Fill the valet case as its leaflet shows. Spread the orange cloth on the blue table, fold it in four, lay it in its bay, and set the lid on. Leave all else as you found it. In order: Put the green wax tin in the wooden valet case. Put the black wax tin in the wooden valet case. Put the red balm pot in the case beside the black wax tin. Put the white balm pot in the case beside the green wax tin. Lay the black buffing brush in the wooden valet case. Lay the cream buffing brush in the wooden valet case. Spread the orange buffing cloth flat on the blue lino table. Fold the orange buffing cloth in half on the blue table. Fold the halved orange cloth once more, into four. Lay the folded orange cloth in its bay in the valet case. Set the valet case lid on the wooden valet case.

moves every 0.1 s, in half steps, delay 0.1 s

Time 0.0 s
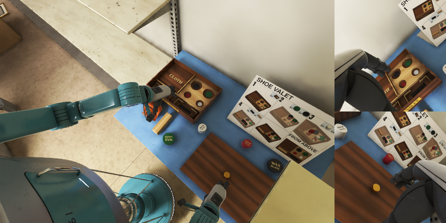C565 R523699247500600500572500570096t515488623i521606624m504606625e468641169 L478663334500600500428500430096t515512623i521394624m504394625e389631311

hold
R508504502500502498500t500505501i500495501m500495500
R518510504503506497500
R535520510505512495500t500504501i500495501m500495500
R550530515506516491500t500505500i500495500m500495500
R563536520507520487500m500495500e522502540
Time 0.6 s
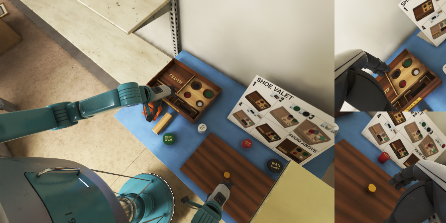C565 R529702249503600502576496565092t515493624i521600626m504601625e468642172 L478663334500600500428500430096t515512623i521394624m504394625e389631311

R573542520509524486500t500508501i500496501m500498500e536498543
R574542518509524488500t500501500i500500499m500498500e541496546
R566536518509520488500i500501500m500499500e537494549
R552528515506516489500i500501500e527492545
R534520511506512493500e519494537
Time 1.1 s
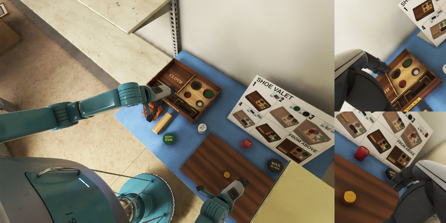C565 R548712254516598508586482548084t515498624i521597626m504597625e478641186 L478663334500600500428500430096t515512623i521394624m504394625e389631311

R519512506
hold
R502500500500500498500
hold
hold
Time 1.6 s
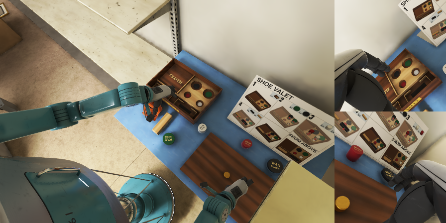C565 R551714255518598509587480545084t515498624i521596626m504597625e479640189 L478663334500600500428500430096t515512623i521394624m504394625e389631311

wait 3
Re499508494 Le502506502
R500498500 L500498500
Re500516490 Le503512505
Re500516490 Le503514505
Re501520488 Le505516505
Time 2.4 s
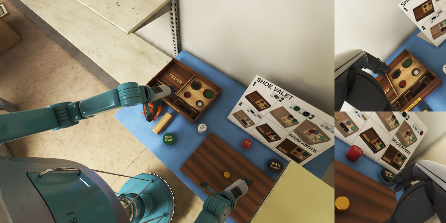C565 R551714255518598509587480545084t515498624i521596626m504597625e479644187 L478663334500600500428500430096t515512623i521394624m504394625e389633312

Re501520488 Le505516505
Re501524488 Le505518505
Re501526486 Le507520508
Re501528486 Le509522508
Re503528486 Le509522508
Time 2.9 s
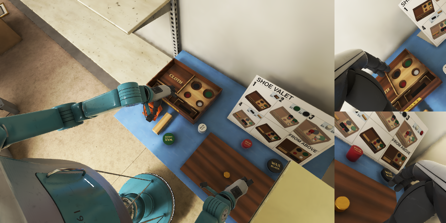C565 R551713255518598509587480545084t515498624i521596626m504597625e479648185 L478663334500600500428500430096t515512623i521394624m504394625e390637313

Re503530486 Le510524508
Re503532486 Le510526508
Re503536486 Le512528511
Re504536489 Le514528511
Re504538489 L500498500e516530512
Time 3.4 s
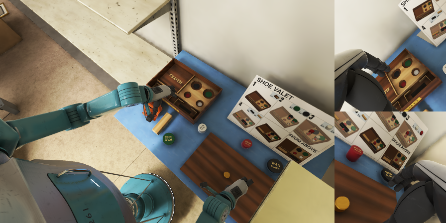C565 R551714255518598509587480545084t515498624i521596626m504597625e480659180 L478663334500600500428500430096t515512623i521394624m504394625e394645316

Re506540489 Le518530512
R500498500e506540489 Le518530512
Re508540491 Le520530512
Re508540493 Le520530512
Re510540494 Le522528513
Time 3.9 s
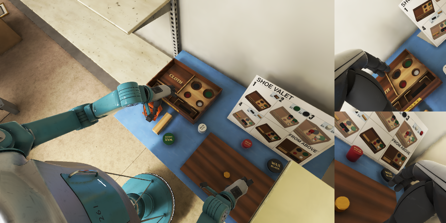C565 R551713255518598509587480545084t515498624i521596626m504597625e481669178 L478662334500600500428500430096t515512623i521394624m504394625e398653319

Re509540496 Le522528513
Re511540496 Le522528513
Re511540498 Le524526513
Re511540498 Le524526513
Re512540501 Le523524515
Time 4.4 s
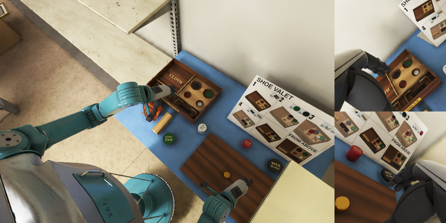C565 R551713255518598509587480545084t515498624i521596626m504597625e484680177 L478662334500600500428500430096t515512623i521394624m504394625e404660322

Re514540501 Le522518523
Re514540501 Le515510534
Re514540503 L502498500e506496548
Re515540505 Le498482559
Re515540505 L500500500e493476562
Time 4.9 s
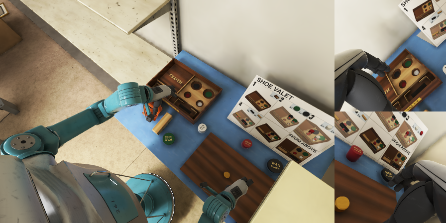C565 R551713255518598509587480545084t515498624i521596626m504597625e487688177 L478662334500600500428500430096t515512623i521394624m504394625e407662329

Re517540506 Le495480552
Re517540508 Le501484543
Re518540510 Le502486537
Re520540510 L500500502e503486535
Re522540511 Le503488531
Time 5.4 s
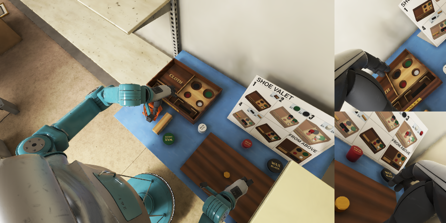C565 R551713255518598509587480545084t515498624i521596626m504597625e492701179 L478662334500600500428500430096t515512623i521394624m504394625e407657344

Re522540513 Le504488528
Re521538515 Le505490526
Re523538515 L500500500e506492522
Re525538516 Le506494520
Re527538518 Le508496518
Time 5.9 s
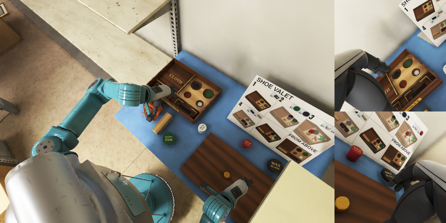C565 R551713255518598509587480545084t515498624i521596626m504597625e498711183 L478662334500600500428500430096t515512623i521394624m504394625e409654351

R500502500e526538520 L500500500e509498516
Re528536522 Le509500514
Re526532520 Le508498512
Re523526517 Le504498509
Re521522517 L500500500e502498509
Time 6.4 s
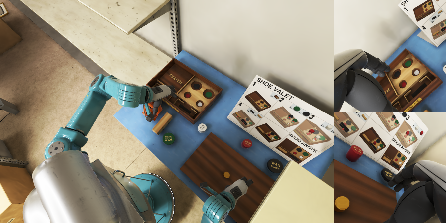C565 R551713255518598509587480545084t515498624i521596626m504597625e504720188 L478662334500600500428500430096t515512623i521394624m504394625e411654354

Re519520516 Le503498507
Re517518514 Le503500507
R500502500e515516514 Le503500505
R500502500e514514511 L500502500
Re512512511
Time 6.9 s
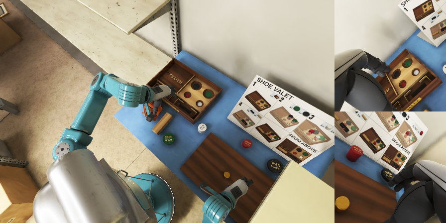C565 R551713255518598509587480545084t515498624i521596626m504597625e508724191 L478662334500600500428500430096t515512623i521394624m504394625e411653356

Le499498504
hold
R500502500
hold
hold
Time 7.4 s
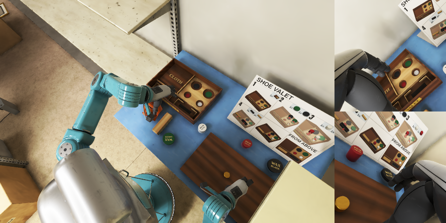C565 R551713255518598509587480545084t515498624i521596626m504597625e510725193 L478662334500600500428500430096t515512623i521394624m504394625e412653356

hold
hold
hold
B501505499
B504517495
B507532491
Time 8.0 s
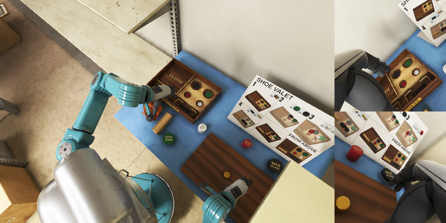C565 R550714256518598509587480544084t515498624i521596626m504597625e508726195 L477662336500600500428500431096t515512623i521394624m504394625e411653359

B510544487
B511551485
B511551485
B510545487
B507534490
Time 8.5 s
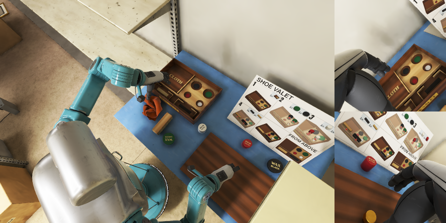C565 R537714272518598508589480540084t515498624i521596626m504597625e493726212 L469663356500600500424500435096t515512623i521394624m504394625e404653381

B504519495
hold
hold
hold
hold
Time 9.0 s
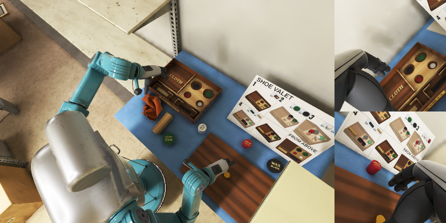C565 R535714275518598508590480539084t515498624i521596626m504597625e491726216 L468663359500600500424500435096t515512623i521394624m504394625e403653385

hold
hold
hold
R488502508498494500500
R476506517496486499500
R459512528494478499500
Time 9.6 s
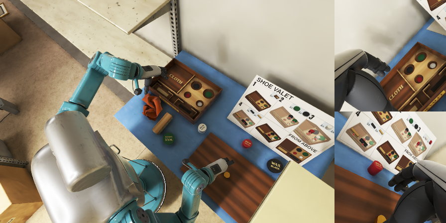C565 R533714277518598507588480544084t515498624i521596626m504597625e490726216 L468663359500600500424500435096t515512623i521394624m504394625e403653385

R447514538494472499500
R437516544492466498500
R435518547490462498500
R434520549490462500500
R432518551492462500500
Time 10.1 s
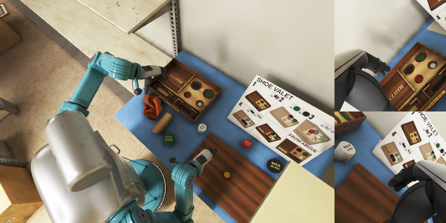C565 R517719288518598505570483569084t515498624i521596626m504597625e488727218 L468663359500600500424500435096t515512623i521394624m504394625e403653385

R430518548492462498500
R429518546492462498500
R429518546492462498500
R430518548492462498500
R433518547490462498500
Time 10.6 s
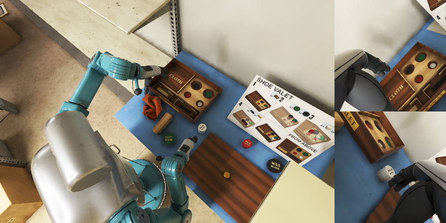C565 R500723299519598504545488588084t515498624i521596626m504597625e487728223 L468663359500600500424500435096t515512623i521394624m504394625e403653385

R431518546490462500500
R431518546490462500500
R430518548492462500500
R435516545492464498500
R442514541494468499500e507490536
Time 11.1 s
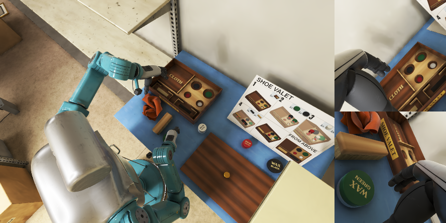C565 R482728311519598501513496599084t515498624i521596626m504597625e486728234 L468663359500600500424500435096t515512623i521394624m504394625e403653385

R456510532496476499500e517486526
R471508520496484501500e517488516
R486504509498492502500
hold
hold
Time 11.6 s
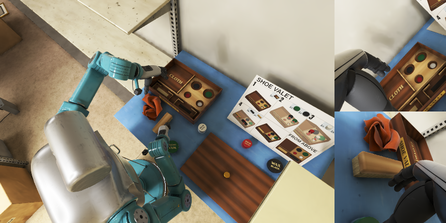C565 R474730317520598501496500600084t515498624i521596626m504597625e488726240 L468663359500600500424500435096t515512623i521394624m504394625e403653385

hold
hold
R504500489
R512500474
R519502459
R521502451
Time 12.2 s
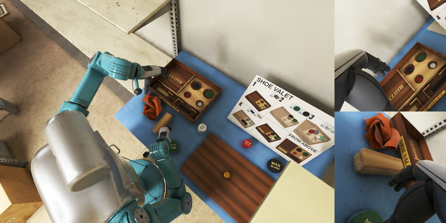C565 R476730312520598501496500600084t515498624i521596626m504597625e489726235 L468663359500600500424500435096t515512623i521394624m504394625e403653385

R519500457
R513500468
R508500483
hold
hold
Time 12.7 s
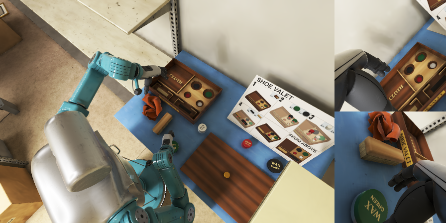C565 R479730305520598501496500600084t515498624i521596626m504597625e491726228 L468663359500600500424500435096t515512623i521394624m504394625e403653385

hold
R500516500
R500532500
R500540500500498500500
R500536500
R500522500
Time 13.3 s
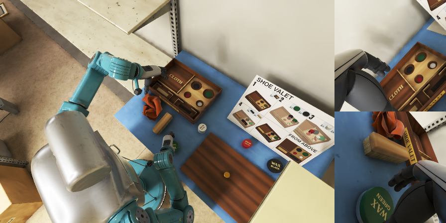C565 R479735306520598501496500600084t515497624i521596626m504597625e490727224 L468663359500600500424500435096t515512623i521394624m504394625e403653385

hold
hold
Rt500503500i500499500m500497500
Rt500509500i500494500m500492500
Rt500512500i500490499m500488500
Rt500511500i500490499m500488500
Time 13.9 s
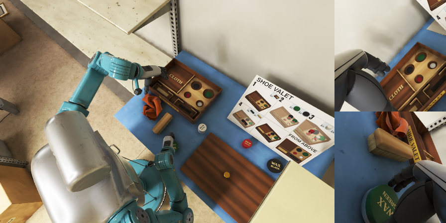C565 R479738306520598501495500600077t515501624i521594626m504593625e489727222 L468663359500600500424500435096t515512623i521394624m504394625e403653385

Rt500499500i500491500m500495500
Rt500502500i500499500m500501500
Rt500509500i500498501m500500499
Rt500516499i500496500m500497499
Ri500493500
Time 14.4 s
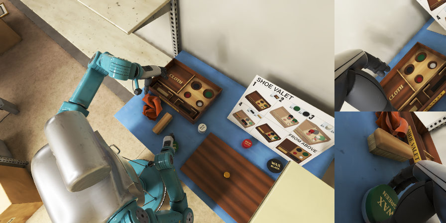C565 R479738305520598501495500600064t515508624i521587626m504586625e489727222 L468663359500600500424500435096t515512623i521394624m504394625e403653385

Ri500491500m500494500
Rt501513500i500490500
hold
Rt501513499
hold
R502492500
R504478501500502500500
R520466502500504500500
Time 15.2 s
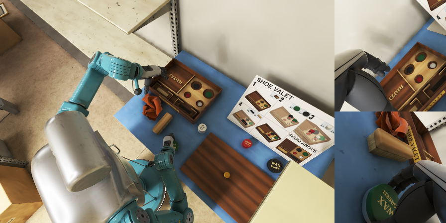C565 R479738305520598501495500600063t516508624i522586626m504586625e489727222 L468663359500600500424500435096t515512623i521394624m504394625e403653385

R547460508500504500500
R573460512500506500500
R589462515500506500500
R595462514500506500500
R597462515500506500500
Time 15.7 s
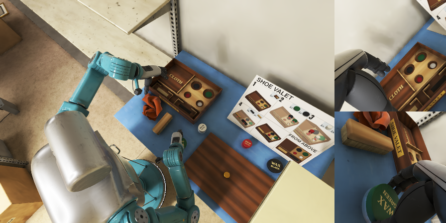C565 R493728308520598500500500600063t516508624i522586626m504585625e497722227 L468663359500600500424500435096t515512623i521394624m504394625e403653385

R593462516500506498500
R583464514500506498500
R567472510500506500500
R549480509
R530488504
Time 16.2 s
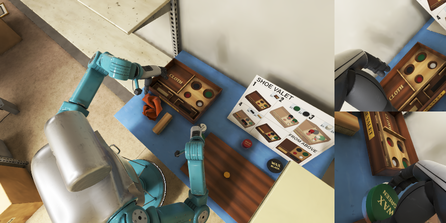C565 R515719311520598499505500600062t516508624i522586626m504585625e506714231 L468663359500600500424500435096t515512623i521394624m504394625e403653385

hold
hold
hold
hold
B500499501
B503499509
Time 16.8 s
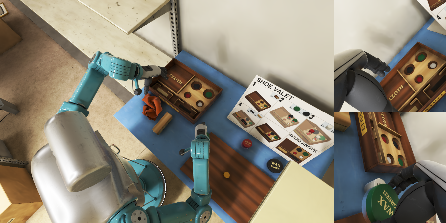C565 R519717312520598499505500600062t516508624i522586626m504585625e507712231 L468663359500600500424500435096t515512623i521394624m504394625e403653385

B508500524
B514500541
B518499554
B521499562
B522499566
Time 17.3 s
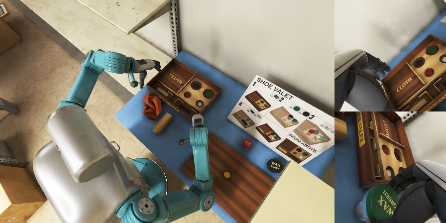C565 R516717329520598501494500600062t516508624i522586626m504585625e513712247 L459663370500600500431500427096t515512623i521394624m504394625e392653389

B522500565
B520500559
B516500549
B511499535
B506499518
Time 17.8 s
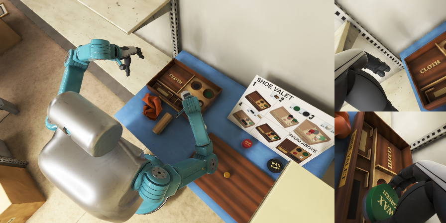C565 R503718362519598505471500596062t516508624i522586626m504585625e520712283 L439663390500600500450500413096t515512623i521394624m504394625e370653392

R500498500502500500500
hold
hold
R500500500
hold
